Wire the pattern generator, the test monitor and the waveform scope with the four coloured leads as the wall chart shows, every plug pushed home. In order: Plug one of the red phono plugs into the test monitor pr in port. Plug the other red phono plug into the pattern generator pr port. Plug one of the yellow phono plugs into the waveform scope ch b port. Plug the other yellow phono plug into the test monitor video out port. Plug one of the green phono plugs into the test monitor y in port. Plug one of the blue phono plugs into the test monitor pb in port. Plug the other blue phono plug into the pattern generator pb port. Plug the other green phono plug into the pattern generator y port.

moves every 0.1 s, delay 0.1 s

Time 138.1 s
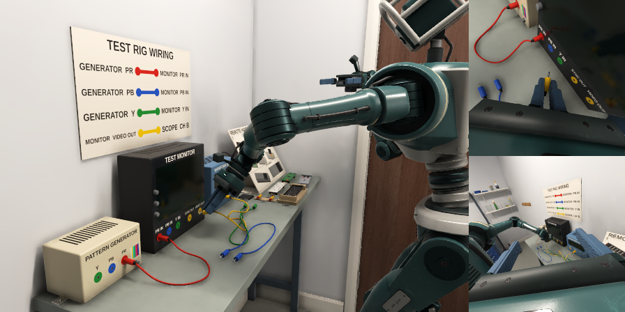C511 R593493573418507444444501583110e661560591 L481589483438576480469500595011e522519425

L510505534501531500500
L508507535501531499500
L505510533500529500500
L501512529500526500500
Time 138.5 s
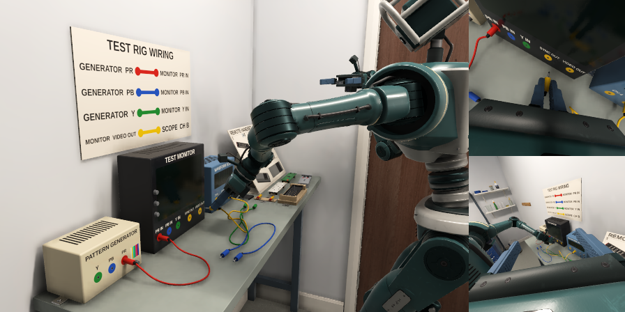C511 R593493573418507444444501583110e661560591 L485591498436576509514500599011e522519424

L497514523500520500500e499501504
L492513516501513500500e498499507
L490511509501507500500e499501505
L492509504
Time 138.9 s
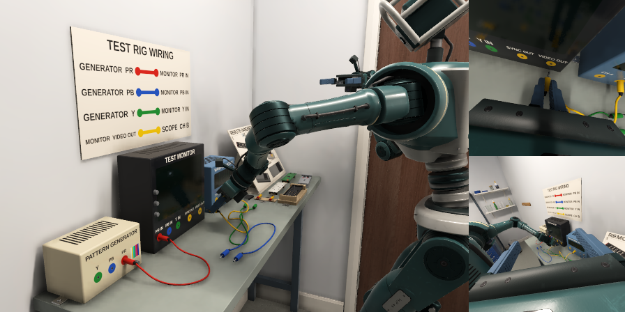C511 R593493573418507444444501583110e661560591 L483597507440576525539500592011e522520426

L495506502
L498502502500500500500
L500500500
hold
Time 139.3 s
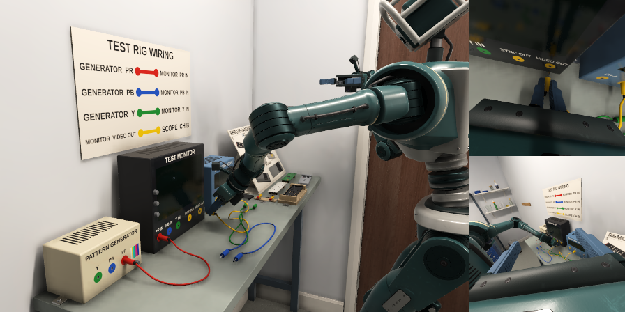C511 R593493573418507444444501583110e661560590 L482599508441576526540500592011e521521428

hold
hold
L499499501
L497499502
L495499503
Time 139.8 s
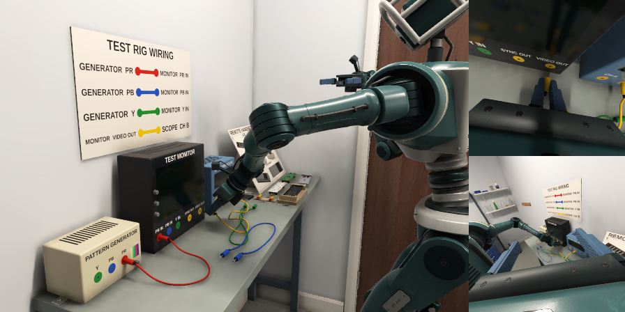C511 R593493573418507444444501583110e661560590 L481599508441576526540500592011e522521428

L494500503
L494500503
L495500503
L495500502
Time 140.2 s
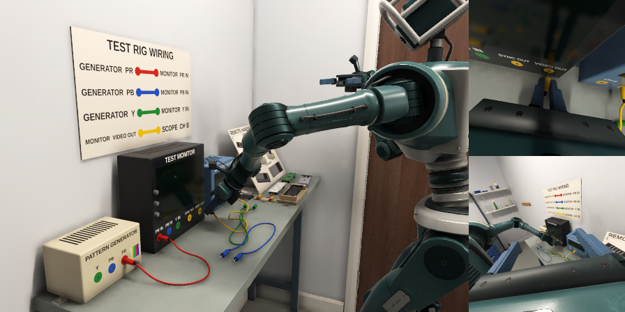C511 R593493573418507444444501583110e661560590 L479599509440576526540500592011e521521429

L495500502
L495500503
L494500503
L493500503
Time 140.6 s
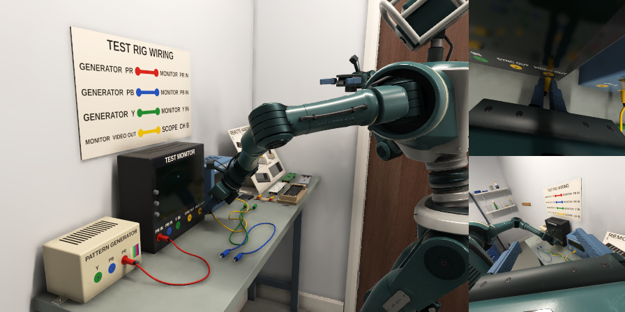C511 R593493573418507444444501583110e661560590 L477599509441576526540500592011e521521430

L493500503
L492500504
L491500504
L490500504
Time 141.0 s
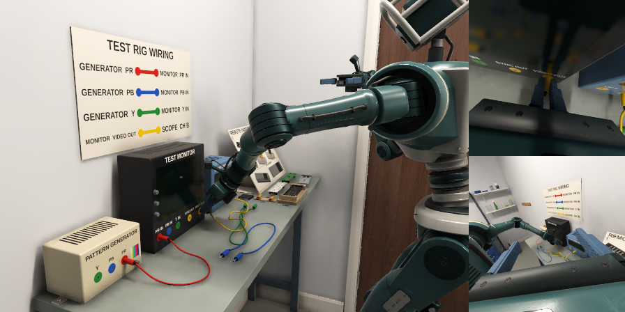C511 R593493573418507444444501583110e661560590 L476599510441577525540500592011e521521431

L490500505
L488500505
L486500506
L484500507
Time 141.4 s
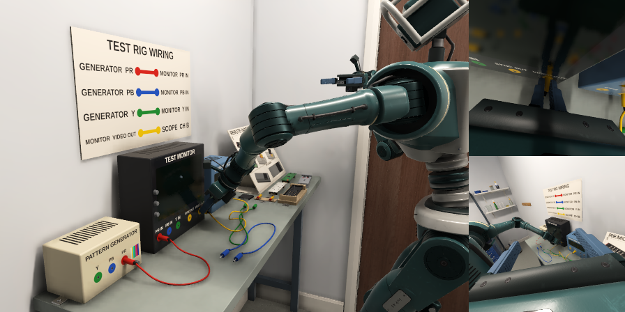C511 R594493573418507444444500583110e661560590 L476599510442578525540500592011e521521432

L481500508
hold
L500502500500500500500
hold
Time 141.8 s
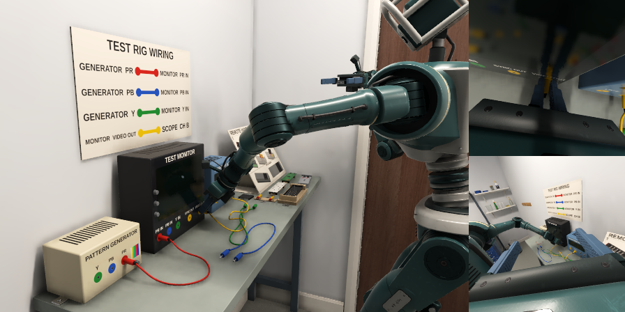C511 R594493573418507444444500583110e661560590 L475599511443578525540500592011e521521433

hold
L499502501
hold
hold
L500501500
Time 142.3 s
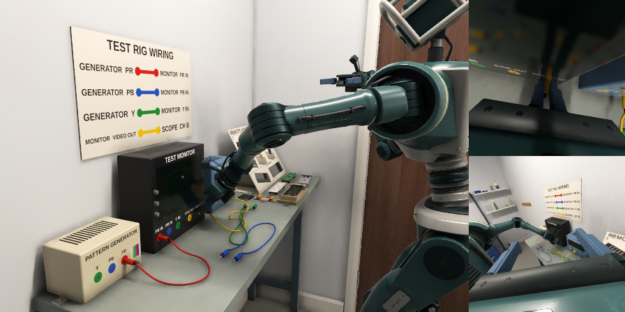C511 R593493573418507444444501583110e661560590 L475599511443578524540501592011e521521432

hold
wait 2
L500501500500500500515
hold
hold
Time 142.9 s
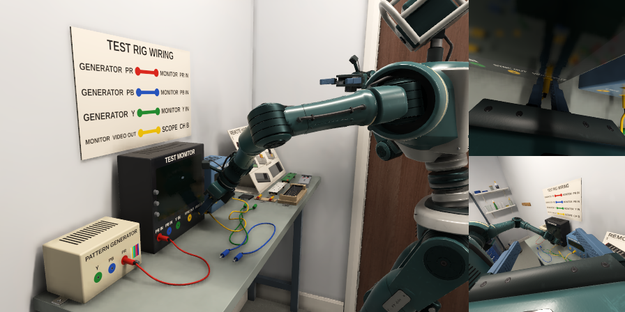C511 R593493573418507444444501583110e661560590 L475599510443578525540500592021e521521432

hold
L501498499
L505493498
L511487497500501500500
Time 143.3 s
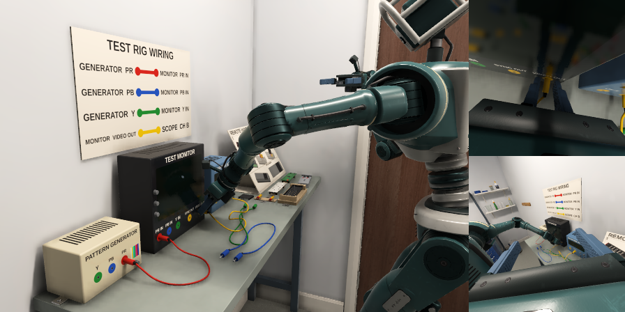C511 R593493573418507444444501583110e661560590 L475599510443578524540501592026e521521432

L519481500500506500500
L526480505500513500500
L533484517500522500500
L537490526500529500500
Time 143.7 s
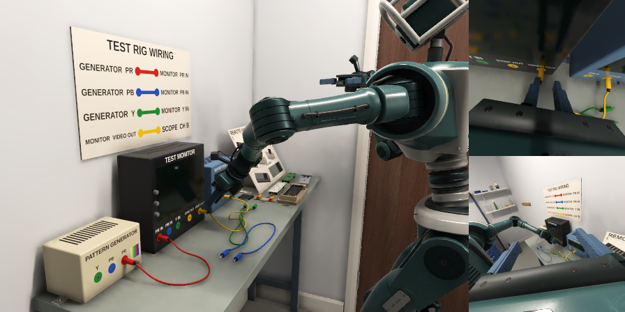C511 R593493573418507444444501583110e661560590 L484591511446578532552500586026e521518426

L536496530500533500500e498490504
L534500531500533500500e497491508
L532502532500533500500e496492514
L532503531500533499500
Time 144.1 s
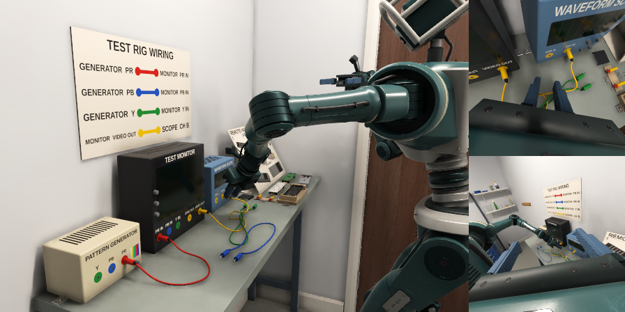C511 R593493573418507444444501583110e661560590 L499590524466578552585501553026e521515427

L533503531500533499500
L533503530500532500500
L530502527500528501500e497494527
L526502523501523500500e498501522
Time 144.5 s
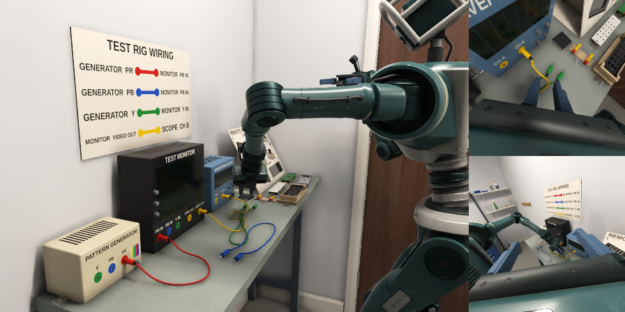C511 R593493573418507444444501583110e661560590 L513591537494578562600501509026e519510437

Re500500500 L522502518500518499500e499506517
L516501514500513500500e500506512
hold
L503502501500502500500
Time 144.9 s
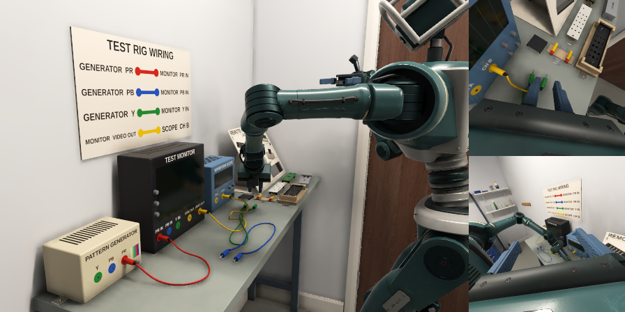C511 R593493573418507444444501583110e661560591 L521591544508578562599501486026e518511444

hold
hold
L499508503501503500500
L498517506502507500500
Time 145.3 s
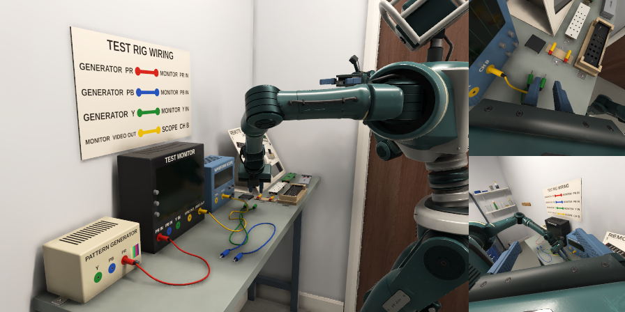C511 R593493573418507444444501583110e661560590 L521592544509578562599501485026e519512445

L499525506502510499500
L499528505502511499500
L500525503502508500500
L500519502
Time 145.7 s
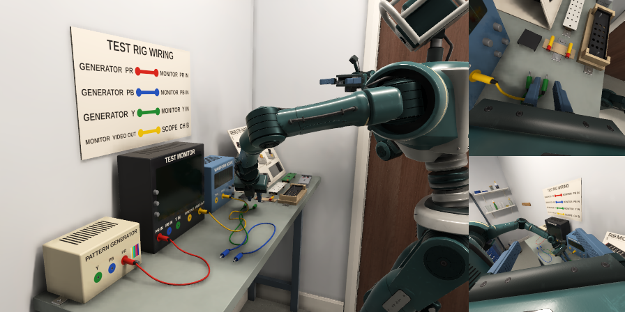C511 R593493573418507444444501583110e661560590 L520602547518576562596500472026e520524447

L499512501
L500508500500500500500
hold
L500501500
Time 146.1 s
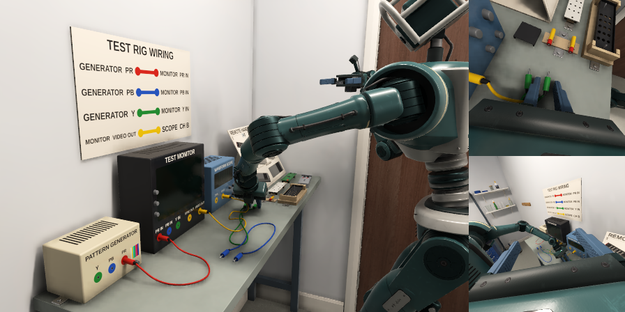C511 R593493573418507444444501583110e661560590 L520607547519576562596501470026e521529448

hold
hold
L500500500500500500474
hold
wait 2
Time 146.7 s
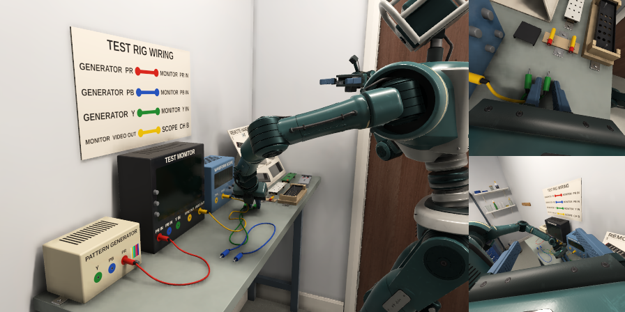C511 R593493573418507444444501583110e661560590 L520607547519576562596501470017e521529448

hold
hold
L502500499
L504499499
L508499497
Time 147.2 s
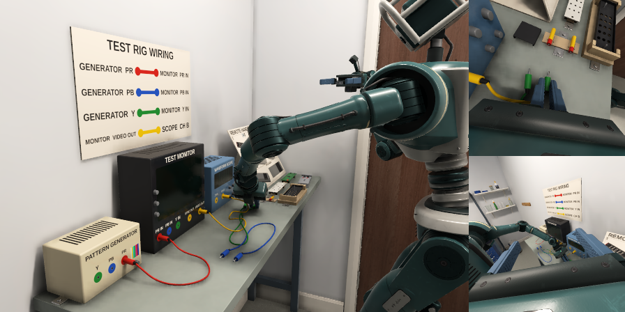C511 R593493573418507444444501583110e661560590 L521607547519576562596501470011e521529448

L512497496
L516497495e497488498
L517497495
L513491495
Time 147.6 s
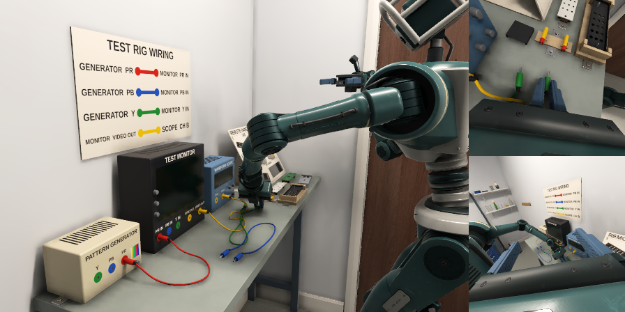C511 R593493573418507444444501583110e661560590 L525606545519576562596501470011e521526447

L506479496500499500500
L500471491500494500500
L498471479499489500500
L499476467500485499500e501481463
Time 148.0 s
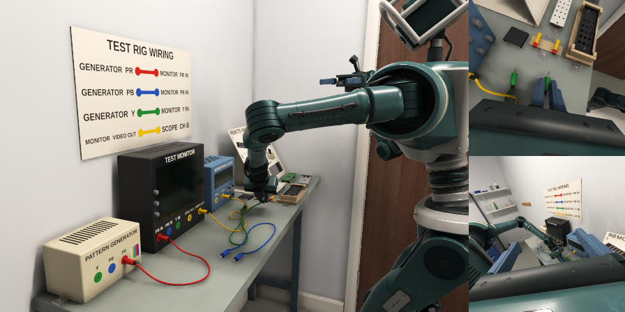C511 R593493573418507444444501583110e661560590 L528599543516576563597501474011e519518444

L499485460500482499500e507503447
L496492455500480500500e513514442
L489495451500477500500
L482497448500475500500
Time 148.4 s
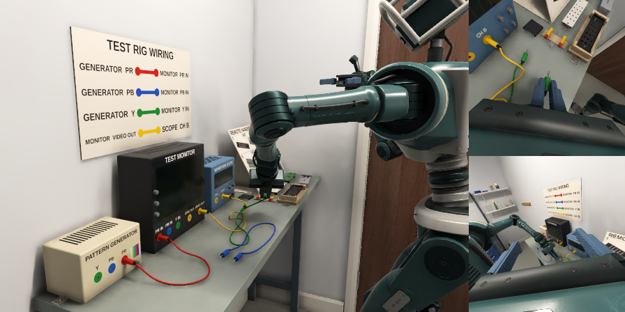C511 R593493573418507444444501583110e661560590 L528592527501576565600501498011e522516424

L472499447500473500500
L464499450500472500500
L457500455500472500500
L453501458500472500500
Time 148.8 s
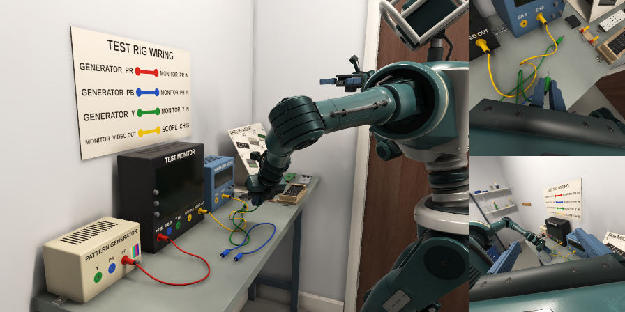C511 R593493573418507444444501583110e661560590 L517591505476576561593500536011e531517403

L450501461500472500500
L448501463499473500500
L448502465499474501500
L448503467500475501500
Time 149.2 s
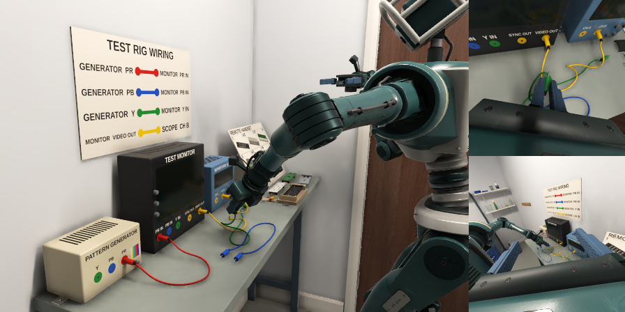C511 R593493573418507444444501583110e661560590 L496591488455576547572500570011e536515397

L452507474500478500500e494500507
L459511483500483500500
L468513493500488501500
L478515499500492500500
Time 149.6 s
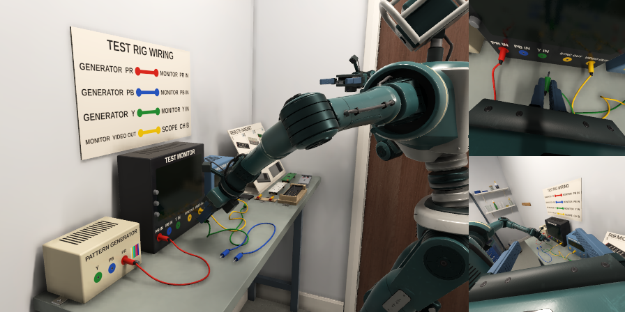C511 R593493573418507444444501583110e661560590 L476593477442576530546500589011e534516399

L485512503
L491508503
L496504502
hold
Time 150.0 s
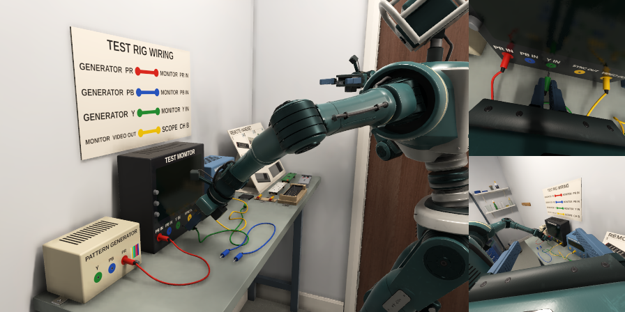C511 R593493573418507444444501583110e661560590 L469599477440576526540500592011e531519405

hold
hold
L499499501
L497499503
L495500504
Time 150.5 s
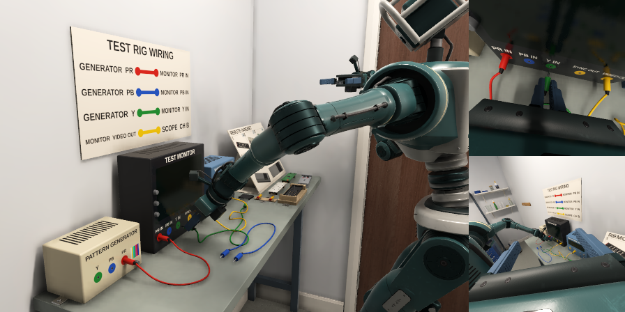C511 R593493573418507444444501583110e661560590 L468599478440576526540500592011e530519405

L495500503
L495500503
L495500503
L495500502
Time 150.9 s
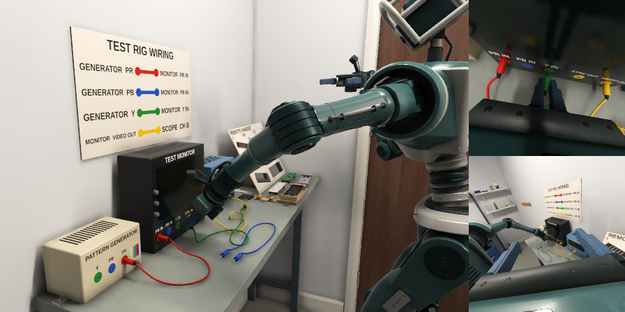C511 R593493573418507444444501583110e661560590 L466599479440576526540500592011e530520407

L495500502500500501500
L494500502
L493500503
L492500504
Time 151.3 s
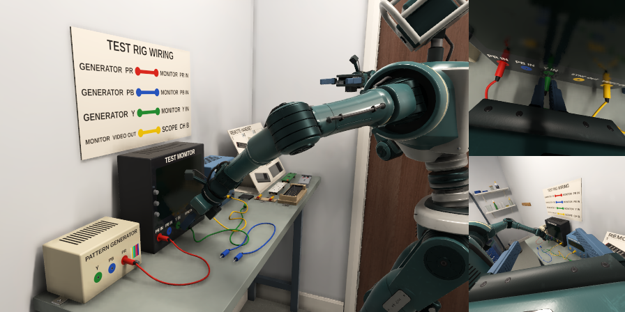C511 R593493573418507444444501583110e661560590 L465599479440576526540500592011e529520408

L492500504
L490499504
L488499505
L487500505
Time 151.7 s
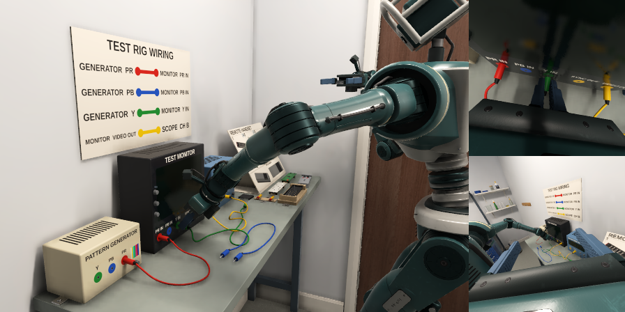C511 R594493573418507444444501583110e661560590 L464599480441577525540500592011e529520409

L485500506
L484499507
L482499508
L481499508
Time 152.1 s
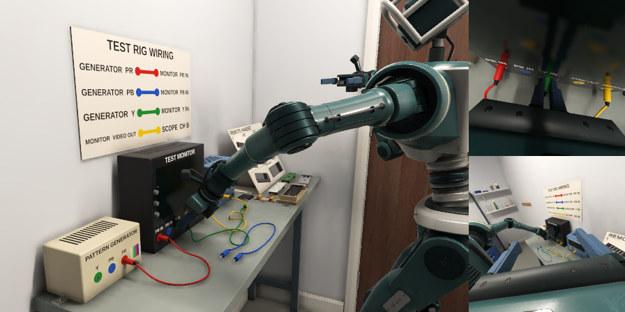C511 R594493573418507444444500583110e661560590 L463599480442577525540501592011e528520410

L499501500500500500500
L499500501501500502500
hold
hold
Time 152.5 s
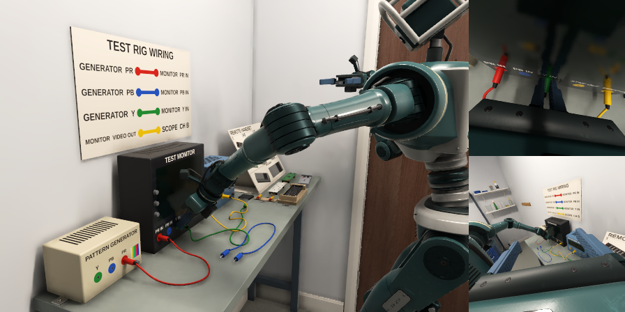C511 R593493573418507444444501583110e661560590 L462599481441577525540501592011e528520410

hold
hold
L500500500500500500500
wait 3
L500500500500500500515
hold
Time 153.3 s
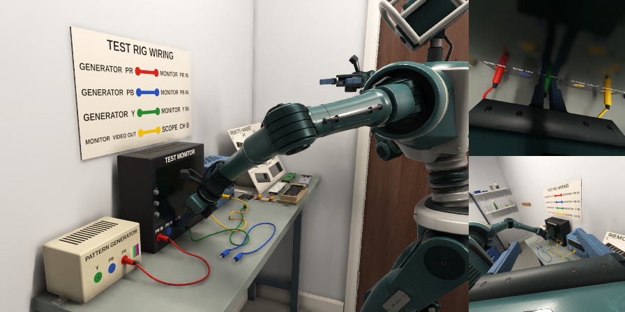C511 R593493573418507444444501583110e661560590 L462599481441577525540501592011e528520410

hold
hold
hold
L503496499501500501500
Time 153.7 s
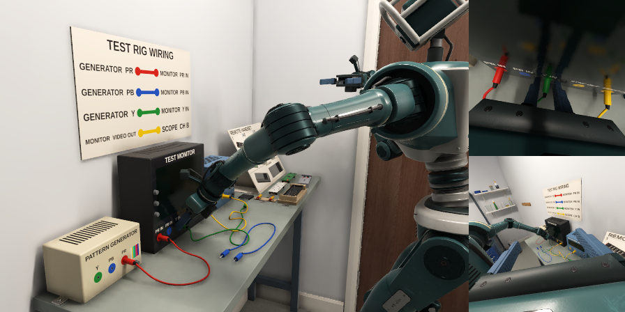C511 R593493573418507444444501583110e661560590 L462599481441577525540501592026e528520410

L507490498501500502500
L511484494500497501500
L516482491500492500500
L518484488500484500500
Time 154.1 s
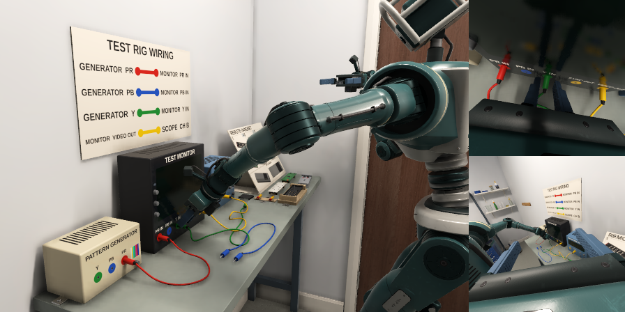C511 R593493573418507444444501583110e661560590 L465595479439576525538501592026e529519407

L519489486500475500500
L519493485500470499500
L520495485500469499500
L520497484500468499500
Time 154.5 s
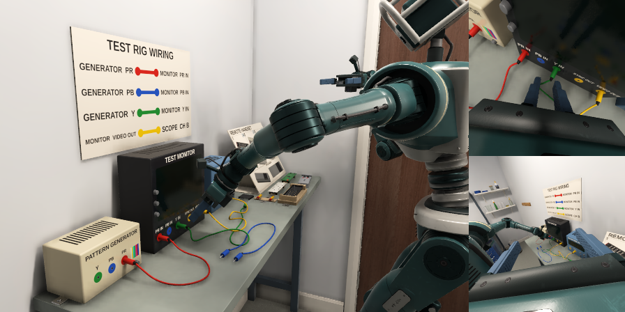C511 R593493573418507444444501583110e661560590 L473590474435576505507500600026e530519405

L520499485500468499500e492504516
L520501485499468499500
L520501485499468500500
L522502484500468500500
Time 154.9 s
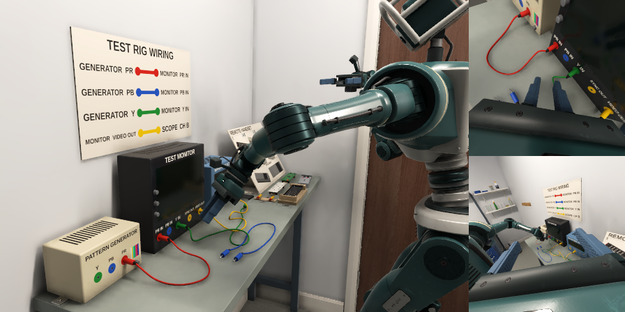C511 R593493573418507444444501583110e661560590 L481589467441577476462500592026e527521411

L523502485500468500500
L522503486500471499500
L520503488500475499500
L516502490500481500500e499501503
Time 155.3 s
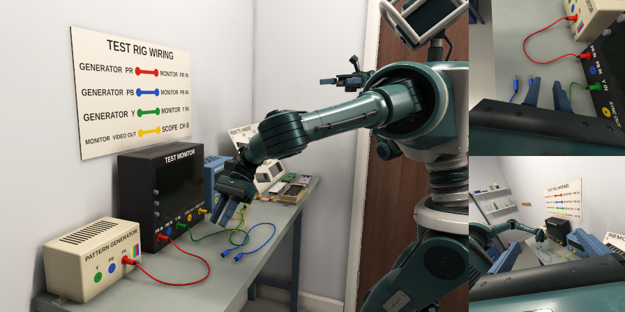C511 R593493573418507444444501583110e661560590 L491590461458577453425500567026e526524417

L513501493500486500500
L508501496500491500500
L503501498
hold
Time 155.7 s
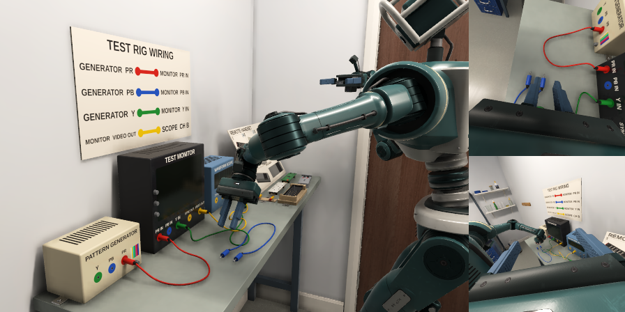C511 R593493573418507444444501583110e661560590 L496591458470578445412500548026e525525418

hold
L499508497
L498517494500501500500
L498526493
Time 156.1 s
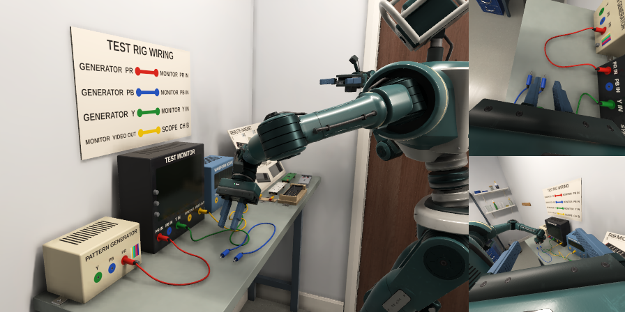C511 R593493573418507444444501583110e661560590 L496592458470578445412500548026e526526418

L498530494501501500500
L498527496
L499520498
L500513500
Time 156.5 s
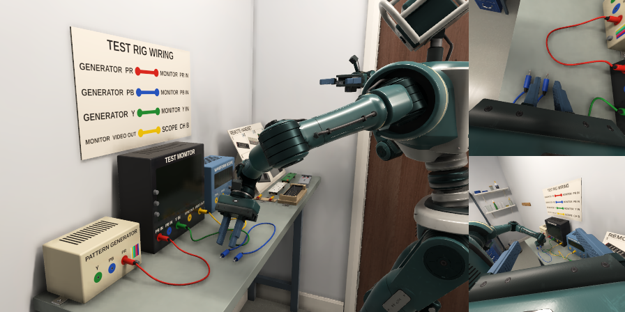C511 R593493573418507444444501583110e661560590 L495603455469578445413500549026e526529418

L500508500
hold
hold
hold
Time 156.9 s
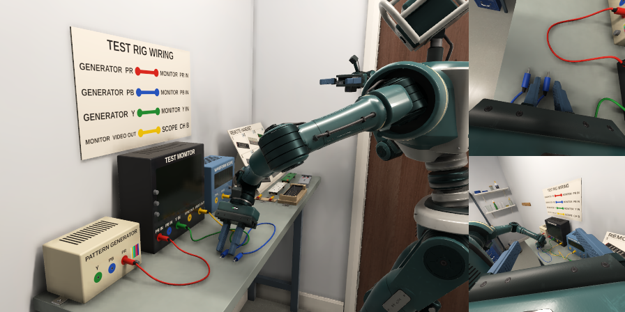C511 R593493573418507444444501583110e661560590 L495607455469578445413500549026e527531419

L500500500500500500474
hold
hold
hold
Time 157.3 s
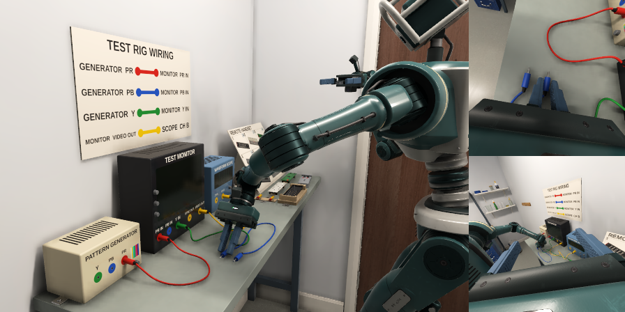C511 R593493573418507444444501583110e661560590 L495607455469578445413500549012e527531419

hold
hold
L500497501
L500492500
L499486500500503500500
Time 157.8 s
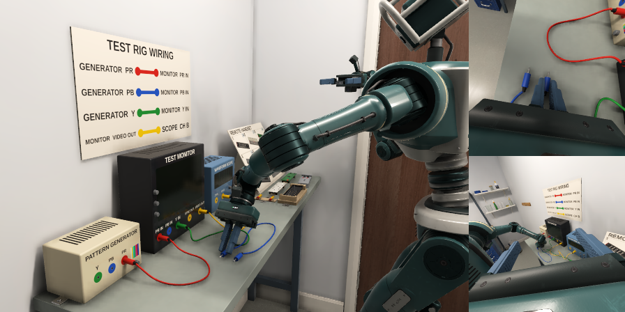C511 R593493573418507444444501583110e661560590 L495607455469578445413500549011e527531419

L498481501500507500500
L494478502500514500500e500485489
L489479503500521500500
L484482504500527500500
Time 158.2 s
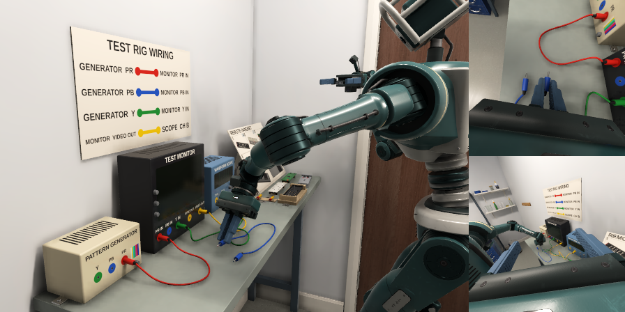C511 R593493573418507444444501583110e661560590 L493599455461578451421500561011e527527415

L480485506500530500500
L477489507500532500500
L475492508500533500500
L475496508500533500500
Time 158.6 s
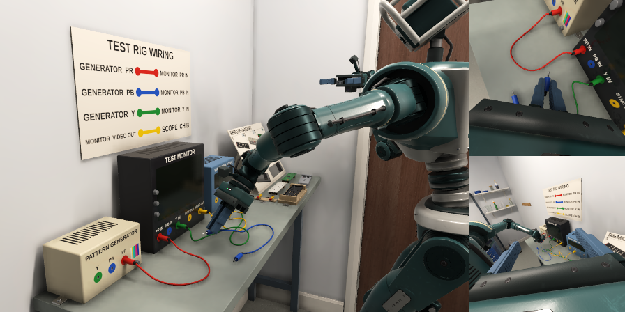C511 R593493573418507444444501583110e661560590 L485593458444578472455500589011e530521407

L476499509500532500500
L477501509500532500500
L477504510500533500500
L478506510500531500500
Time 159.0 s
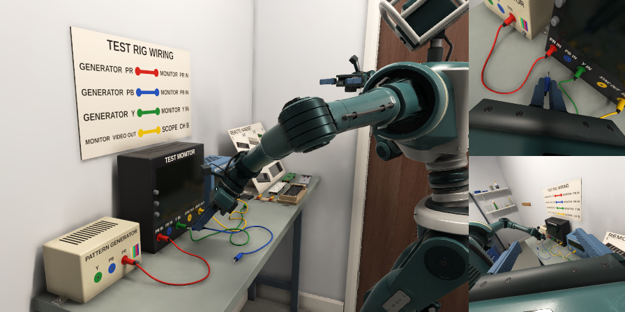C511 R593493573418507444444501583110e661560590 L475592462437578500501500600011e534517399

L482508510501527500500
L485509509501521500500
L487510508500514501500
L489509507500508501500e494501508
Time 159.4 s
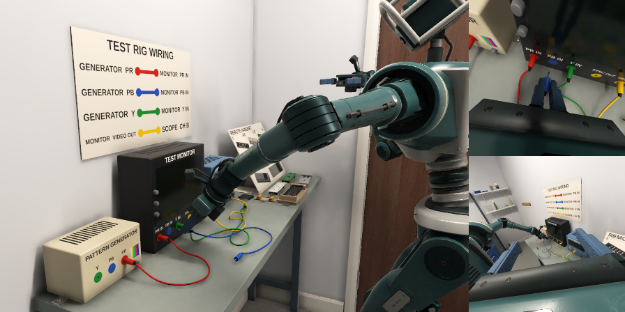C511 R593493573418507444444501583110e661560590 L467596465441578522536500593011e535517397

L492508505500503500500
L495504502
L499503501
hold
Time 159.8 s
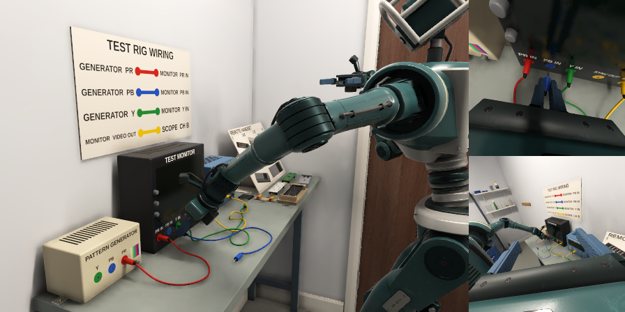C511 R593493573418507444444501583110e661560591 L464599467442577525540500592011e533517401

L500500500
hold
L499500500
L497500501
L495500502
L495500503
